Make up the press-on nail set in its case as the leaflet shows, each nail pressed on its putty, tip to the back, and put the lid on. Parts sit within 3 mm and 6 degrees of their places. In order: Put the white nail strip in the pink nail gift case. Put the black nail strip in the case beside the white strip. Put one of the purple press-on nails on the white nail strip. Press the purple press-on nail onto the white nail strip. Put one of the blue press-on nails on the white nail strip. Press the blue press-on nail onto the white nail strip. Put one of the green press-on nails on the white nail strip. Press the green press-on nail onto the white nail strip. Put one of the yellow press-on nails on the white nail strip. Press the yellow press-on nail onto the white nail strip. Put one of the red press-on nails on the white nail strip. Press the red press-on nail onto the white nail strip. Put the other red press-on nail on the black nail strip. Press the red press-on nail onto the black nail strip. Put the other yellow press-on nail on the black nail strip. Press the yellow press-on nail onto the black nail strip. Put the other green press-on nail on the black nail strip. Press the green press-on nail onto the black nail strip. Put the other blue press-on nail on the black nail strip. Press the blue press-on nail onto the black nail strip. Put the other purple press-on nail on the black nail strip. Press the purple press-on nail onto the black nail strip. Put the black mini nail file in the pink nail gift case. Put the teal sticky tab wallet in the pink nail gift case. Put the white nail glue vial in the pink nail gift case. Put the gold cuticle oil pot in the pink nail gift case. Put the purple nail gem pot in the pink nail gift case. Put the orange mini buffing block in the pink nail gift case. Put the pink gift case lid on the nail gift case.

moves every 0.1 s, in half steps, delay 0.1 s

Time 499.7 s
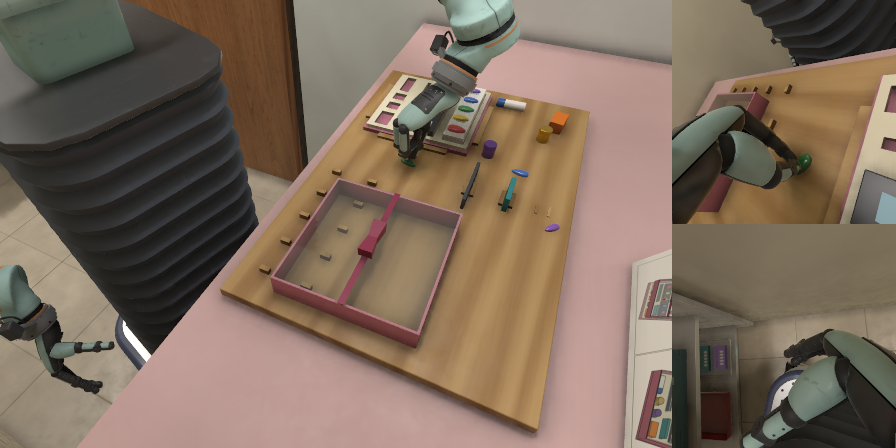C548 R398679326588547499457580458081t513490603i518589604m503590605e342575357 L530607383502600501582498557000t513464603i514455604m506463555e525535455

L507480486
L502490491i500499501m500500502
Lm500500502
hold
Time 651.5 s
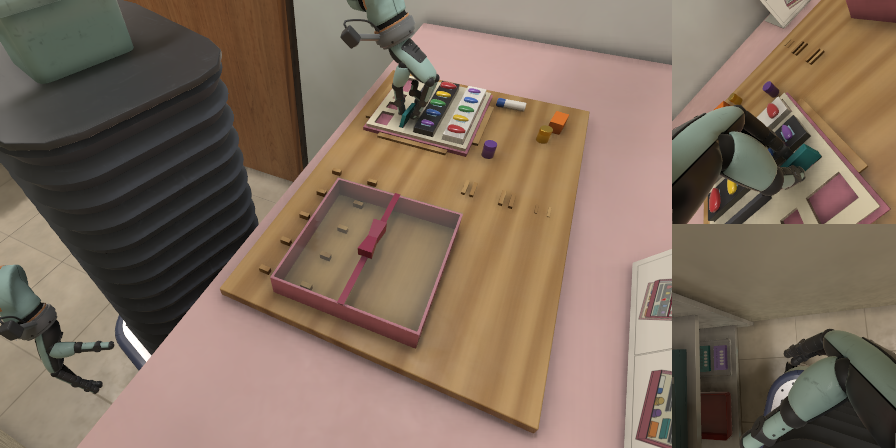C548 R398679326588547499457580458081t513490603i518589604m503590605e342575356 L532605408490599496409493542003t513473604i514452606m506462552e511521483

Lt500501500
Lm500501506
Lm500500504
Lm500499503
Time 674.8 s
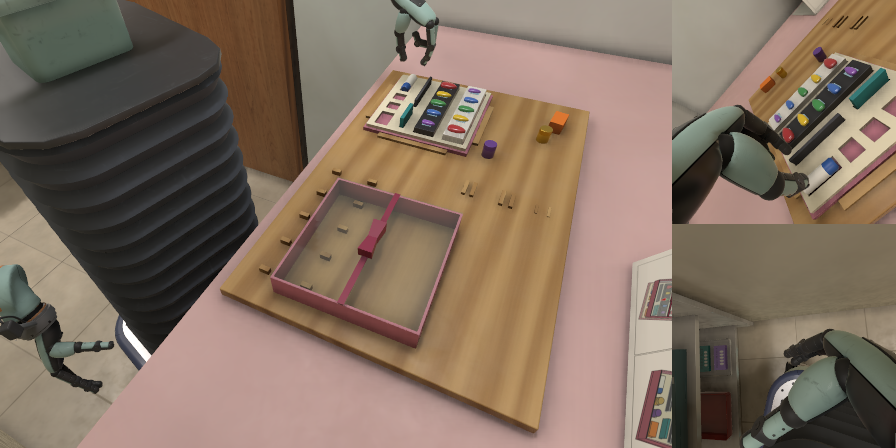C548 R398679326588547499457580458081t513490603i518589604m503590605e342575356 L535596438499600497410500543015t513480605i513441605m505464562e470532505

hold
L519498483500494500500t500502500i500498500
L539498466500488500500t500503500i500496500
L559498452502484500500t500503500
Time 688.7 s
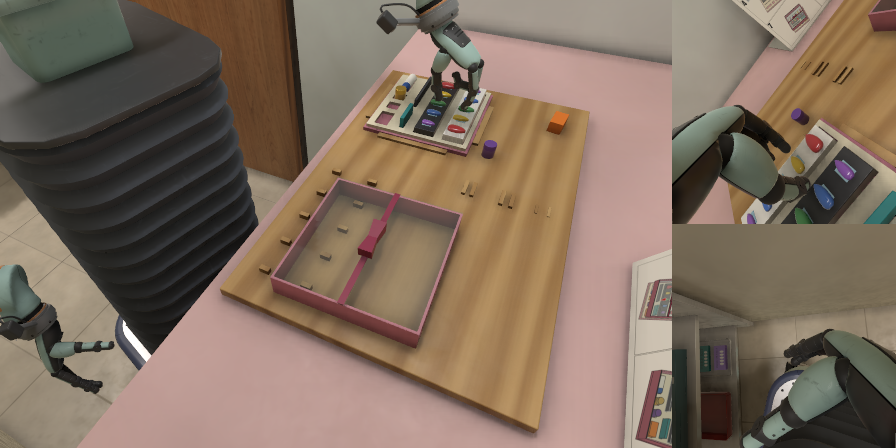C548 R398679326588547499457580458081t513490603i518589604m503590605e343575356 L551598400499600500415499552019t513483604i513439605m505464562e500553476

L549500437500486498500
L535504455500490498500
L520508473498492499500
L507506488
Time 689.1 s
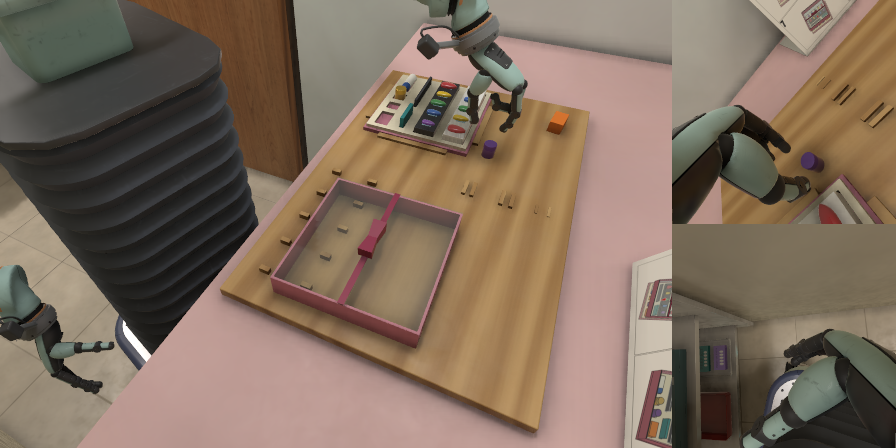C548 R398679326588547499457580458081t513490603i518589604m503590605e342575356 L561599388499600500410499543019t513483604i513439605m505464562e505558463

hold
hold
hold
hold
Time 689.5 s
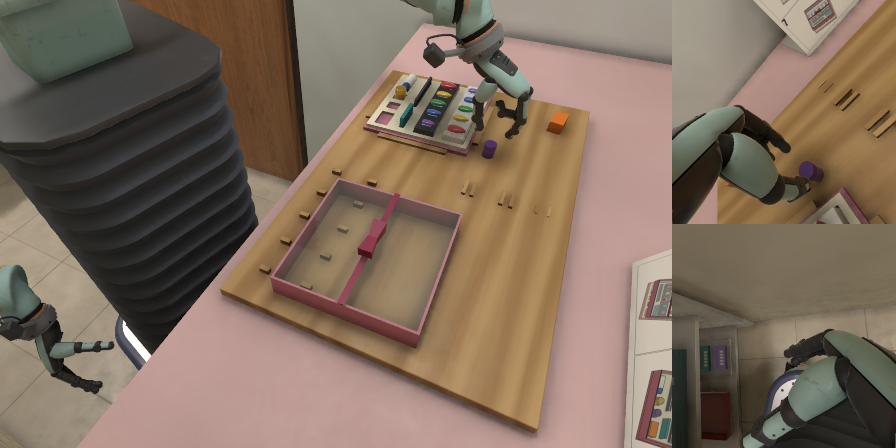C548 R398679326588547499457580458081t513490603i518589604m503590605e342575356 L562599387500600499409500543019t513483604i513439605m505464562e505558463

hold
L499496502
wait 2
L500498498
hold
L500502498
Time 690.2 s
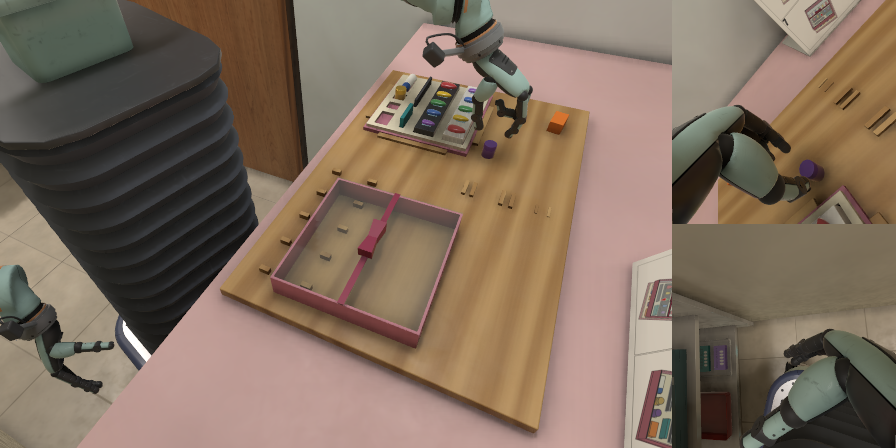C548 R398679326588547499457580458081t513490603i518589604m503590605e342575356 L562599388500600499410500543019t513483604i513439605m505464562e505558463

L500512498502500500500
L500518498
L500518498
L498516500
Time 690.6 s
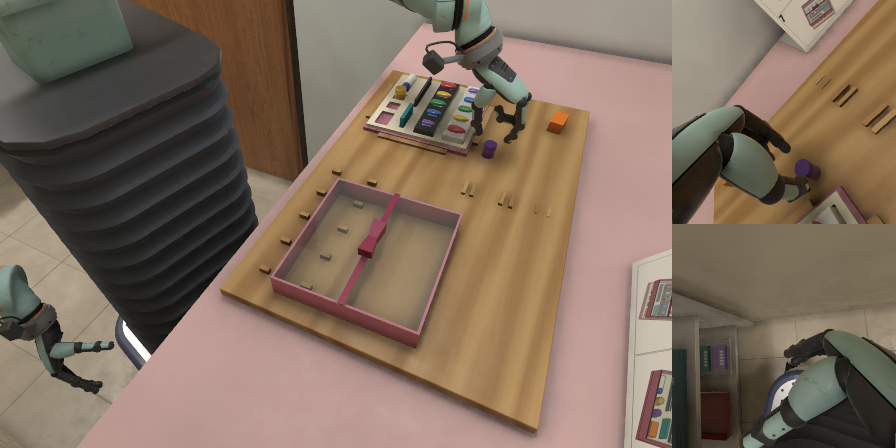C548 R398679326588547499457580458081t513490603i518589604m503590605e342575356 L562603387500600500410500543019t513483604i513439605m505464562e504559462

L498514500
L500512498
L500506498
L500502500
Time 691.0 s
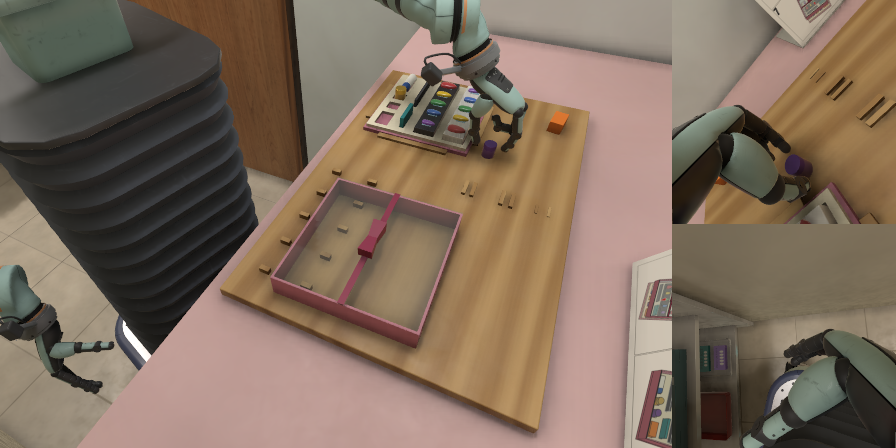C548 R398679326588547499457580458081t513490603i518589604m503590605e342575356 L562606387500600500410500543019t513483604i513439605m505464562e504560461

hold
hold
hold
Lt500495500i500505500
hold
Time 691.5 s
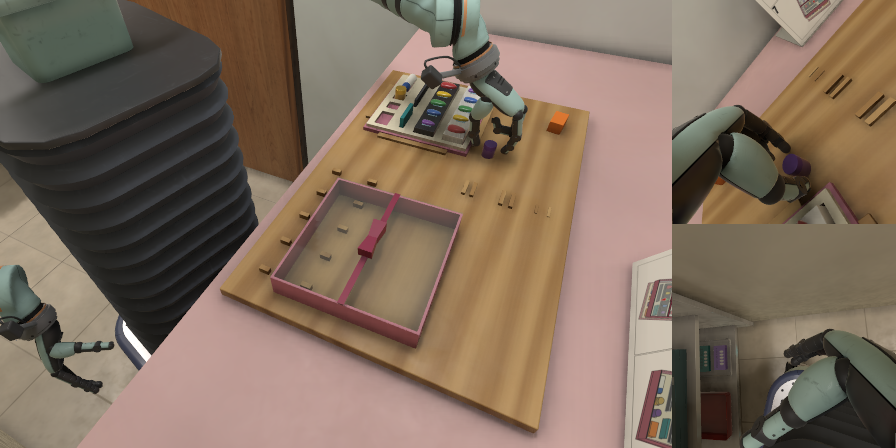C548 R398679326588547499457580458081t513490603i518589604m503590605e342575356 L562607387500600500409500543018t513482604i513440605m505464562e504560461

Li500505500
Lt500496500i500506500
Li500505500
Lt500497500i500506500
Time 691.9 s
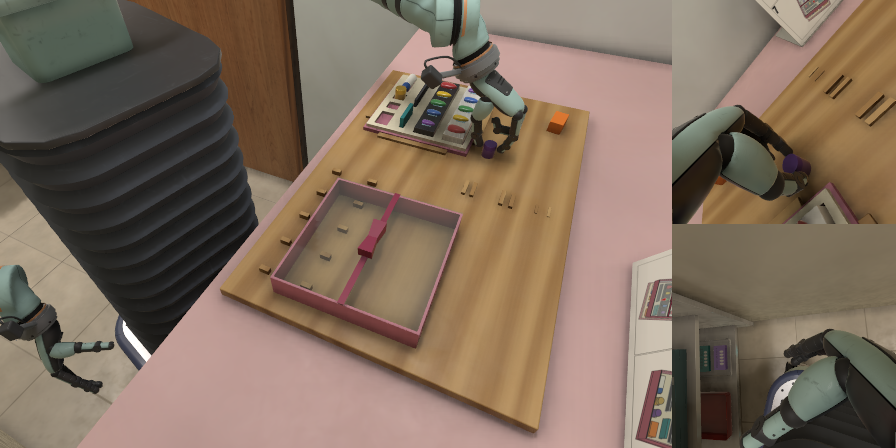C548 R398679326588547499457580458081t513490603i518589604m503590605e342575356 L562607387500600500409500543009t513477604i513446606m505464562e504560461

Lt500499500
Lt500497499i500505498
Lt500493498i501508497m500500498
Lt501492498m500500497
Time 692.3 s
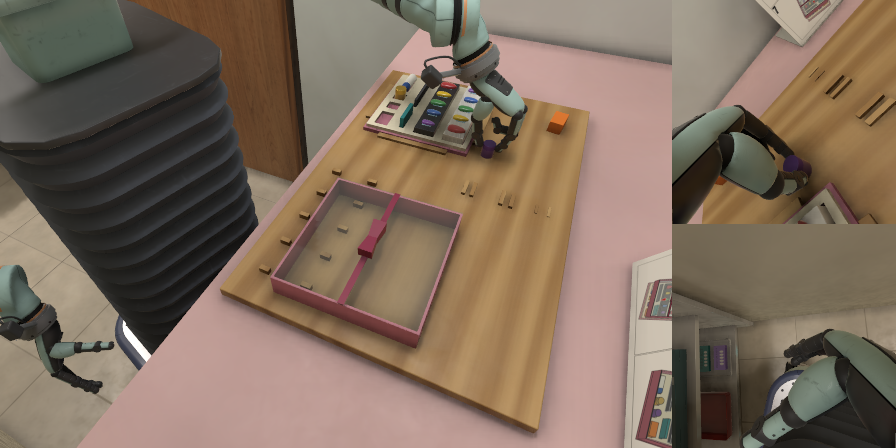C548 R398679326588547499457580458081t513490603i518589604m503590605e342575356 L562607387500600500410500543008t513477604i513449605m505464562e504560461

Lt501491498i501507498
Lm500500497
Lm500500497
hold
Lm500500497
hold
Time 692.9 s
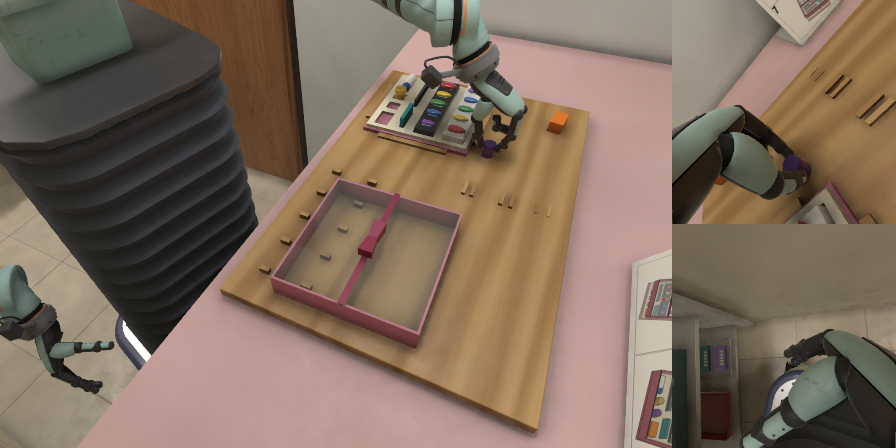C548 R398679326588547499457580458081t513490603i518589604m503590605e342575356 L562607387500600500409500543008t513476604i513449605m506464556e504560461

hold
L498494499m500500498
L498490499
L500484500
L500480500m500499499
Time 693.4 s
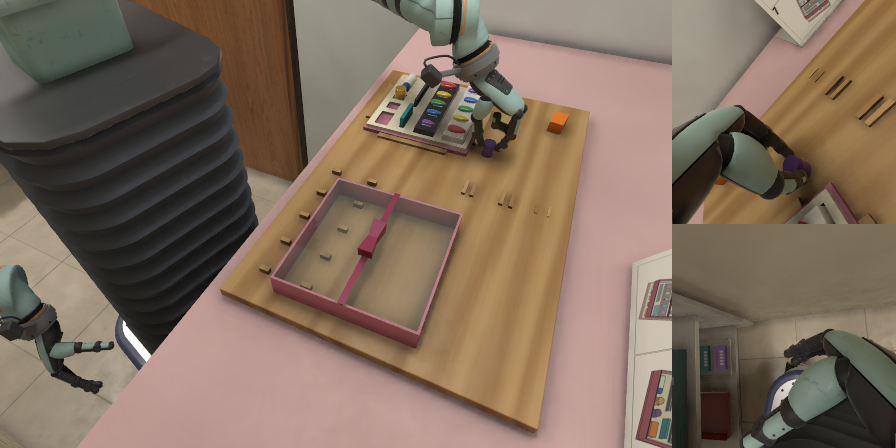C548 R398679326588547499457580458081t513490603i518589604m503590605e342575356 L562606387500600500410500543008t513476604i513449605m506464554e504560462

L498476499
L498474499
L500476500
L500478500
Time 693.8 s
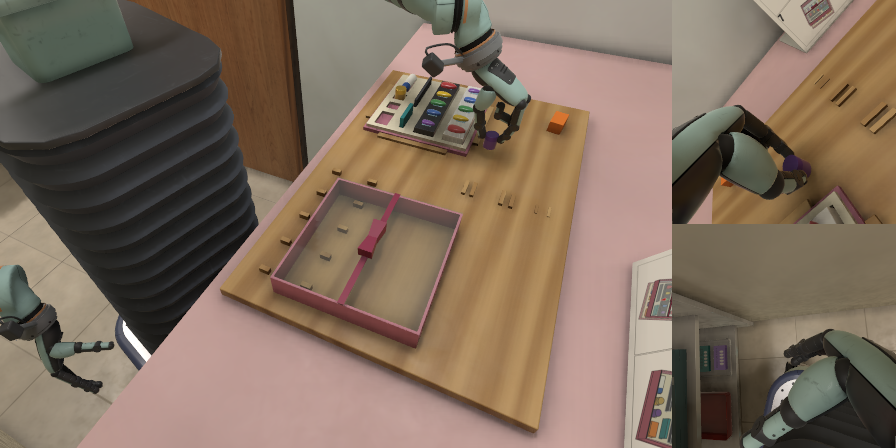C548 R398679326588547499457580458081t513490603i518589604m503590605e342575356 L562601387500600500409500543008t513476604i513449605m506463553e505559462

hold
hold
hold
L491484506
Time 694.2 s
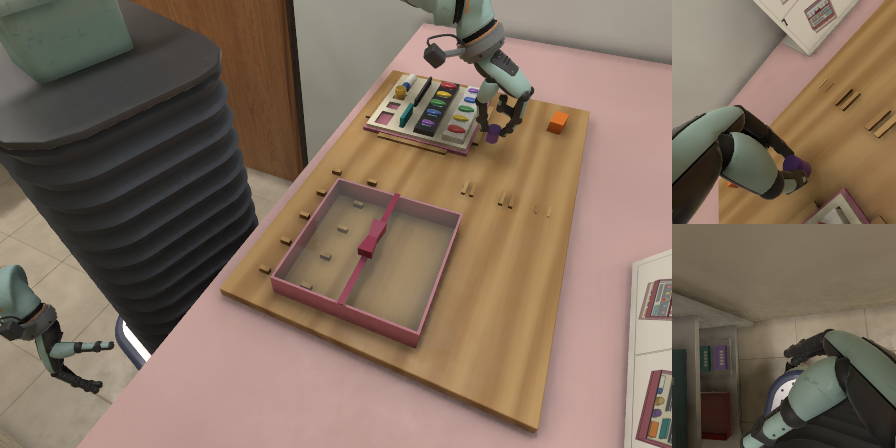C548 R398679326588547499457580458081t513490603i518589604m503590605e342575356 L562599387500600500410500543008t513476604i513449605m506463553e505558462

L481472515
L462474531
L447482547
L438490553500498502500
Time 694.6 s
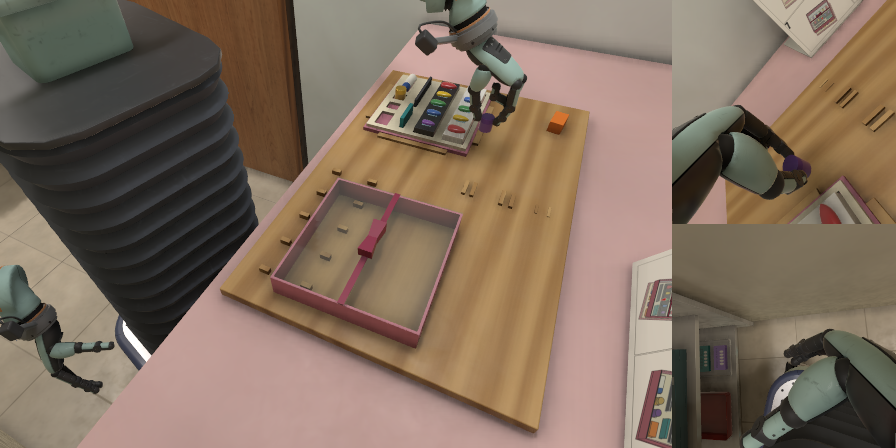C548 R398679326588547499457580458081t513490603i518589604m503590605e342575356 L556595392500600500409500543008t513476604i513449605m506463553e501556471

L433496557
L432498559
L433498559
L433500557
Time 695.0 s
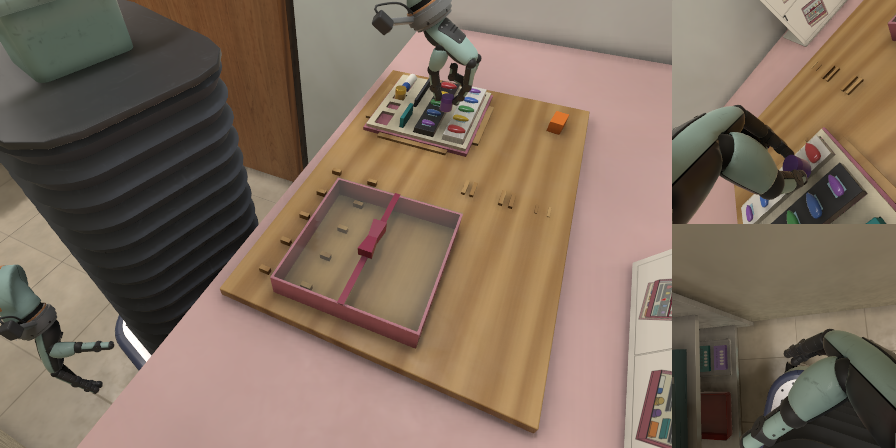C548 R398679326588547499457580458081t513490603i518589604m503590605e342575356 L542594405500600500409500542008t513476604i513449605m506463553e490552485

L435502556
L442508550
L452516540
L470524523
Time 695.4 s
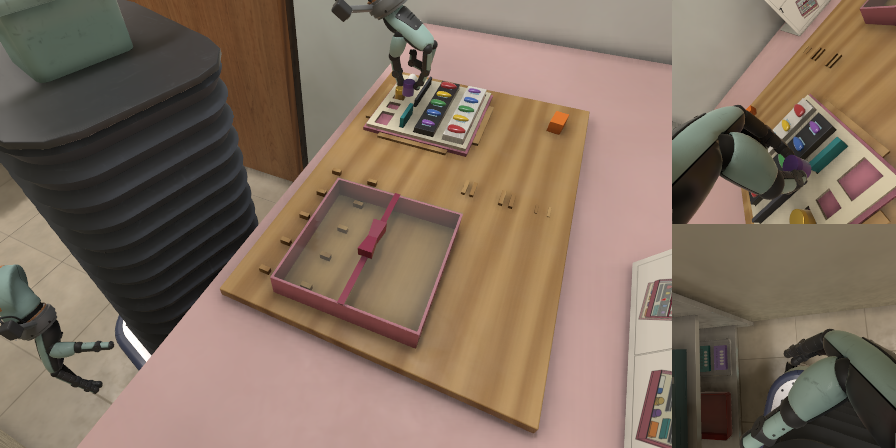C548 R398679326588547499457580458081t513490603i518589604m503590605e342575356 L529596417500600500409500542008t513476604i513449605m506463553e476547495

L488526509
L498516500502500500500
hold
hold
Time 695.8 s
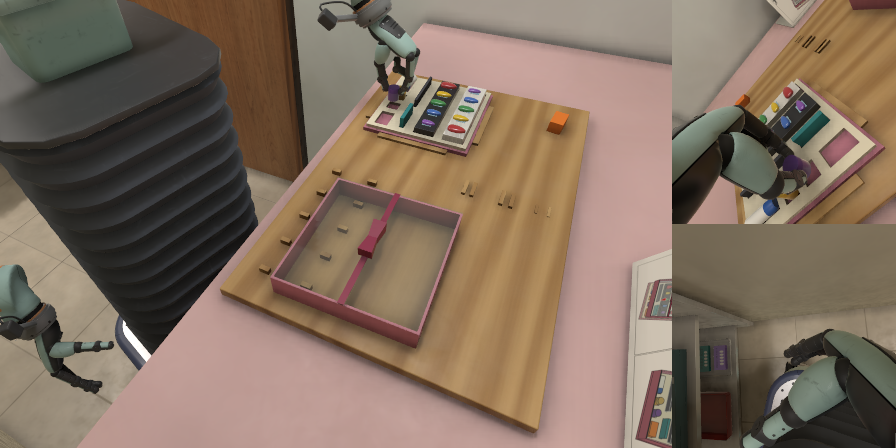C548 R398679326588547499457580458081t513490603i518589604m503590605e342575356 L526600419500600500409500542008t513476604i513449605m506463553e473548495

hold
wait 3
L501498498
hold
hold
